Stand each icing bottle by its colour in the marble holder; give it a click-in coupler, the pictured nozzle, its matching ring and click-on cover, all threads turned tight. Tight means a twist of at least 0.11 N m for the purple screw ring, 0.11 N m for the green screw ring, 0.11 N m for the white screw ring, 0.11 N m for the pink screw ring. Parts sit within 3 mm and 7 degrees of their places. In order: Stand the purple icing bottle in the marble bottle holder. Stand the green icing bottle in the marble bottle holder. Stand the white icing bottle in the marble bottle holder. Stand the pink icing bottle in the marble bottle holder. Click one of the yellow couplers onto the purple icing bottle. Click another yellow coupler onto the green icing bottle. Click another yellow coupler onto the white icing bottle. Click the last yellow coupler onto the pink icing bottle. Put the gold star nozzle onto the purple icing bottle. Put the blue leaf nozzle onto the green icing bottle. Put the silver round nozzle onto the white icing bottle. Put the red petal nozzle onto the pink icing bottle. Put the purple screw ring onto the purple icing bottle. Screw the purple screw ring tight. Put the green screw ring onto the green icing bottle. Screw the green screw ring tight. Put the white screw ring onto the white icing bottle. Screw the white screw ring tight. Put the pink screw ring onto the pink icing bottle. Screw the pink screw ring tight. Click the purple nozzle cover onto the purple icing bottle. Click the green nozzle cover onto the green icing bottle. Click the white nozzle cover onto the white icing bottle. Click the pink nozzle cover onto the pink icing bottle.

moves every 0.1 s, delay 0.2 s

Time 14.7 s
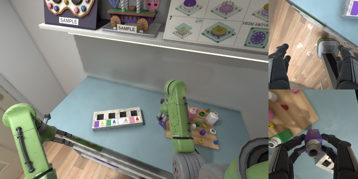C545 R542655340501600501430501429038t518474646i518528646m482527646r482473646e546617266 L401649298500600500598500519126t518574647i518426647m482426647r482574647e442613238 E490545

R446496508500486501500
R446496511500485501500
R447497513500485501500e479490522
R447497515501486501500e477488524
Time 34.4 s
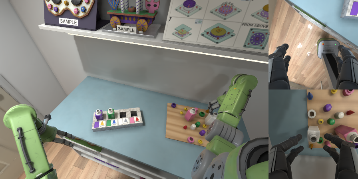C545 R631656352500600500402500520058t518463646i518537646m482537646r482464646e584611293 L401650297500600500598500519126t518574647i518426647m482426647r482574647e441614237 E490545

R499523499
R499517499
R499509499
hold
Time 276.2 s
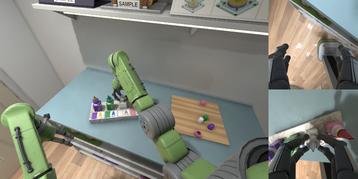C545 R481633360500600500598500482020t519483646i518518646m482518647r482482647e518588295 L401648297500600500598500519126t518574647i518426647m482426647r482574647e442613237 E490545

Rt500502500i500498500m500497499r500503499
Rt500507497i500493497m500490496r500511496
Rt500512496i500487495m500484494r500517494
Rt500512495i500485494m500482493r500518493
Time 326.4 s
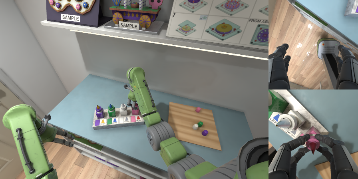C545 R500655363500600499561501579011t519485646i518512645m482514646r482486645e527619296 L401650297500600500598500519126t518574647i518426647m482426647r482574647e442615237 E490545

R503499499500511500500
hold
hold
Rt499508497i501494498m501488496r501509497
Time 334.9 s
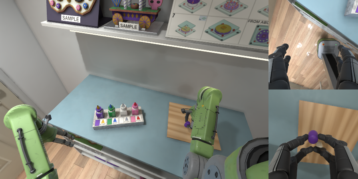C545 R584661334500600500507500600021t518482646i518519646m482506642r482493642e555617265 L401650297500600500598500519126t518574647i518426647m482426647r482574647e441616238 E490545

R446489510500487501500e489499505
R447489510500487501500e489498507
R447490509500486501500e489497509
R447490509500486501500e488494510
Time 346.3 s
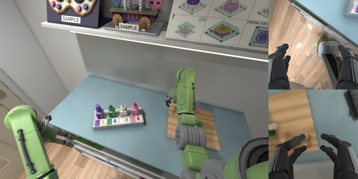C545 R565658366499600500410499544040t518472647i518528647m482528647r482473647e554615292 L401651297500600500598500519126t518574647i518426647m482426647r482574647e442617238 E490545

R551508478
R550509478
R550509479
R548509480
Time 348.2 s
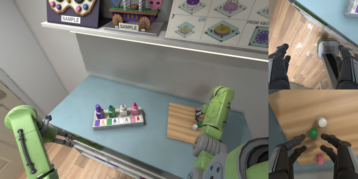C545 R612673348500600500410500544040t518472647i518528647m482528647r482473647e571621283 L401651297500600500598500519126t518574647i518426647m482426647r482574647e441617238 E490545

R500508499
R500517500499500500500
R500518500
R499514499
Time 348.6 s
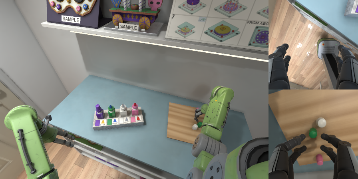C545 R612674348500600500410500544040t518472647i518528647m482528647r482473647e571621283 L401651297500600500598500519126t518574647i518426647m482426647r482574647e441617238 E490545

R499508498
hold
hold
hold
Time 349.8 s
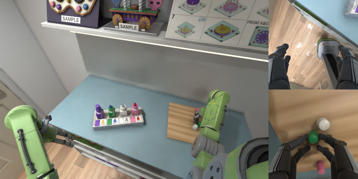C545 R612681348500600499410500544024t518481648i518520648m482516647r482485647e571624283 L401651297500600500598500519126t518574647i518426647m482426647r482574647e441617238 E490545

R500497499t500513495i500481493m500487494r500513494
R500489499m500491497
R499479500501500500500m500495498r500505498
R497468502
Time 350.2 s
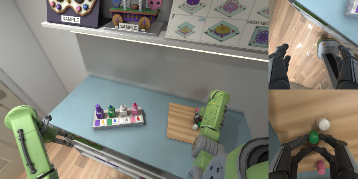C545 R612680348500600499410500544021t518483646i518520647m482507642r482494642e571623283 L401651297500600500598500519126t518574647i518426647m482426647r482574647e441617238 E490545

R492463506501499501500
R482470515500496501500
R471480524500494500500
R462486529500492500500
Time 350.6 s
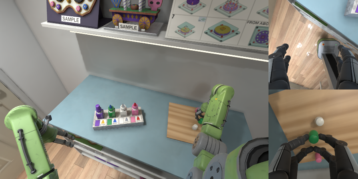C545 R611669350500600501410500544021t518483646i518520647m482506642r482494642e571619284 L401651297500600500598500519126t518574647i518426647m482426647r482574647e441617238 E490545

R455489527500492500500
R451489521500491500500
R449489515500491500500
R447489507500491501500
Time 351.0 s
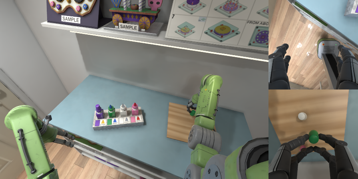C545 R595662360500600500406500534021t518483646i518520647m482506642r482494642e566615291 L401651297500600500598500519126t518574647i518426647m482426647r482574647e441617238 E490545

R446489501501490501500
R447489496501490501500
R447490492500490501500
R447490488499490500500
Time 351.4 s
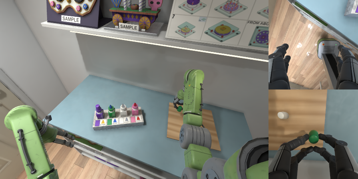C545 R573658365500600501402500521021t518483646i518520647m482506642r482494642e557614291 L401651297500600500598500519126t518574647i518426647m482426647r482574647e442617237 E490545

R449490485500491500500
R449490483500490501500
R449490482499490501500
R450490482499490501500
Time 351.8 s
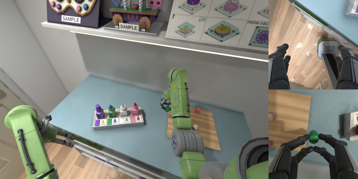C545 R553654361500600501400500508021t518483646i518520647m482506642r482494642e548614286 L401651297500600500598500519126t518574647i518426647m482426647r482574647e442617238 E490545

R450490482500490501500
R449490482500490500500
R449490483500490500500
R449490485499490501500
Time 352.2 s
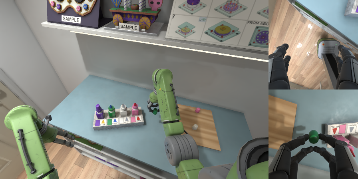C545 R529649352500600501400500491021t518483646i518520647m482506642r482494642e541613280 L401651297500600500598500519126t518574647i518426647m482426647r482574647e442617238 E490545

R449490487499490501500
R449488491500490501500
R448487495500491501500
R448486500500491501500
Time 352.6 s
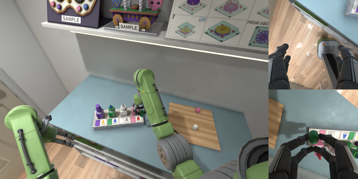C545 R506645346500600500403500476021t518483646i518520647m482506642r482494642e533610279 L401651297500600500598500519126t518574647i518426647m482426647r482574647e442617238 E490545

R449485506500491501500
R451485513500491501500
R453485519500491501500
R457486524501492501500
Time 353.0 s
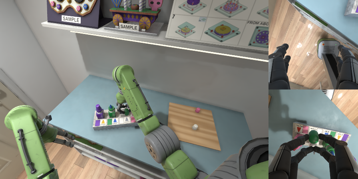C545 R484640345500600500407500463021t518483646i518520647m482506642r482494642e522604284 L401651297500600500598500519126t518574647i518426647m482426647r482574647e442617238 E490545

R462488527501493501500
R471499525501494501500
R480509521501495501500
R490515513
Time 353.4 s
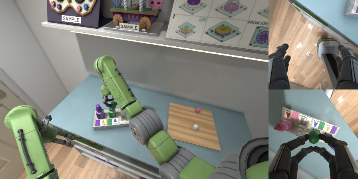C545 R464634355500600499412500452021t518483646i518520647m482506642r482494642e508596296 L401651297500600500598500519126t518574647i518426647m482426647r482574647e442617238 E490545

R497514506
R502509501501500501500
hold
hold
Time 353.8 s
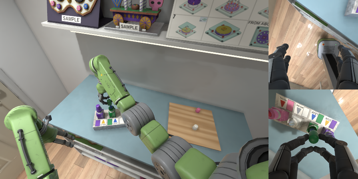C545 R458639360500600499415500448021t518483646i518520647m482506642r482494642e504596301 L401651297500600500598500519126t518574647i518426647m482426647r482574647e442617237 E490545

hold
R501500500
hold
R502500499t500518492i500472487m500487493r500513493
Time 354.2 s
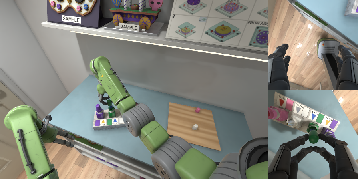C545 R458640361500600500415499448021t518483646i518520647m482506642r482494642e503597302 L401651297500600500598500519126t518574647i518426647m482426647r482574647e442617238 E490545

R504502500t500524489i500464481m500479488r500521488
R504507500t500525488m500479487r500521487
R503513499i500464481m500479488r500521488
R502515499
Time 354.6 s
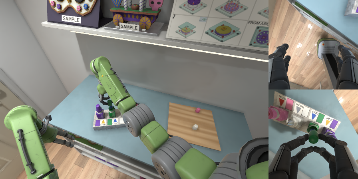C545 R458641361500600500415499448020t518483646i518519646m482505642r482495642e504598302 L401651297500600500598500519126t518574647i518426647m482426647r482574647e442617237 E490545

R501512499501500500500
R501510499
R502509499
R502509499
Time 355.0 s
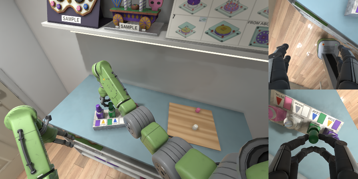C545 R458647361500600500415500448020t518484646i518519646m482505642r482495642e504601301 L401651297500600500598500519126t518574647i518426647m482426647r482574647e442617237 E490545

R502510498
R502512498
R503515499
R503517499t500526487i500464482
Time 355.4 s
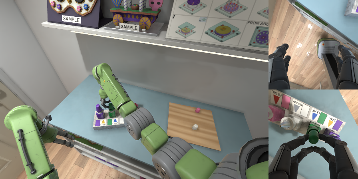C545 R458650362499600501415500448019t518484646i518519646m482505642r482495642e504603301 L401651297500600500598500519126t518574647i518426647m482426647r482574647e442617238 E490545

R502519498
R502519498
hold
R502516498
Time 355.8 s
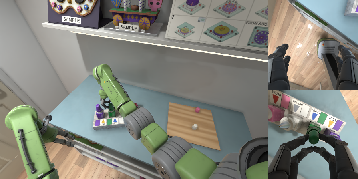C545 R458651363499600501415500448019t518484646i518520645m482505642r482495642e504603303 L401651298500600500598500519126t518574647i518426647m482426647r482574647e441617239 E490545

R502510499
R502505499
R501500499
R501496499
R501493499
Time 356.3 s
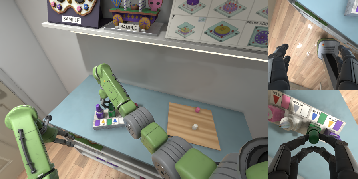C545 R458650362500600500415500448019t518484646i518520645m482505642r482495642e504603302 L401651298500600500598500519126t518574647i518426647m482426647r482574647e442617239 E490545

R501493499
R501494498
R502496498
hold
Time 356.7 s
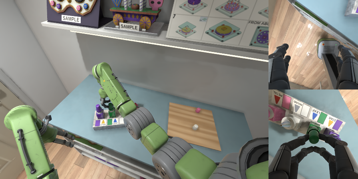C545 R458648361500600500415500448019t518485646i518520646m482505642r482495642e504602301 L401651297500600500598500519126t518574647i518426647m482426647r482574647e442617237 E490545

hold
R501503499
R501506499
R501505499
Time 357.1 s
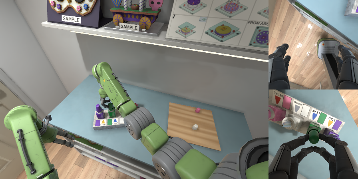C545 R458648361500600501415500448019t518485646i518520646m482505642r482495642e504602301 L401651297500600500598500519126t518574647i518426647m482426647r482574647e442617237 E490545

R502501499
hold
hold
Rt501519492i500471487m500484491r500516491
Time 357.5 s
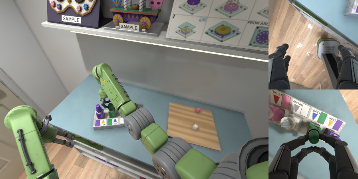C545 R458650362500600500415500448019t518485646i518520646m482505642r482495642e504603301 L401651297500600500598500519126t518574647i518426647m482426647r482574647e442617238 E490545

Rt500507498i500490497m500494498r500506498
Rt500499500i500501500m500501500r500499500
Rm500501500r500499500
Rt500499499i500501500m500501499r500499499
Rt500498500i500502500m500502500r500498500
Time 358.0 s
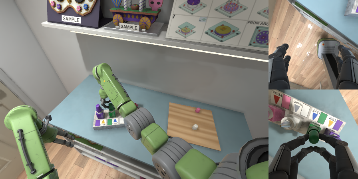C545 R458650362500600500415500448022t518483646i518521646m482506643r482494643e504603301 L401651297500600500598500519126t518574647i518426647m482426647r482574647e442617238 E490545

Rt500494500i500505500m500508501r500492501
Rt500489500i500510500m500516503r500484503
Rt500489500i500507500m500516503r500483503
Rt500495500i500503500m500513503r500487503
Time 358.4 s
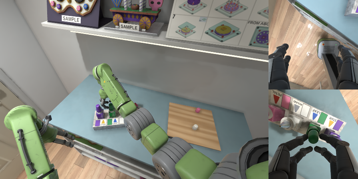C545 R459650362500600500415500448030t518479646i518525646m482511643r482489643e504603301 L401651297500600500598500519126t518574647i518426647m482426647r482574647e442617237 E490545

R501497498i500498500
R501489499m500504501r500496501
R502479498
R507470495
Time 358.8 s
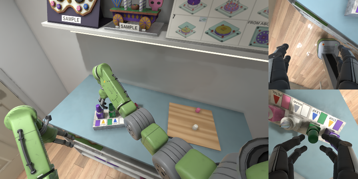C545 R458649361500600500415500448042t518471646i518529647m482526646r482474646e504603301 L401651297500600500598500519126t518574647i518426647m482426647r482574647e442617237 E490545

R514468489500501500500m500501500
R527477481499503500500
R539489475499504500500
R548501474499505499500
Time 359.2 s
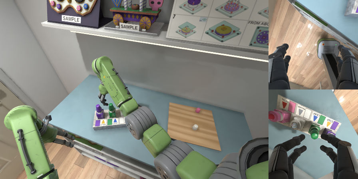C545 R462637359499600501414500449041t518471646i518528647m482527646r482473646e506599299 L401652297500600500598500519126t518574647i518426647m482426647r482574647e442617237 E490545

R551507477499506499500
R553511481499506499500
R554513485499506499500
R554513490499506499500
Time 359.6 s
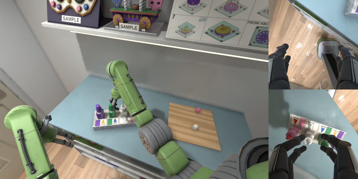C545 R482638349499600501410500456041t518471646i518528647m482528646r482473646e518603289 L401651297500600500598500519126t518574647i518426647m482426647r482574647e442617238 E490545

R554513493499506499500
R555514496499506499500
R555514499499506499500
R555513501500506499500
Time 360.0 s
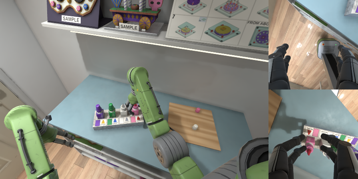C545 R504643346499600501407499464041t518471646i518528647m482528646r482473646e531609280 L401651297500600500598500519126t518574647i518426647m482426647r482574647e442617238 E490545

R555513502500506499500
R554513503500506499500
R554513504500506500500
R553513504500506500500
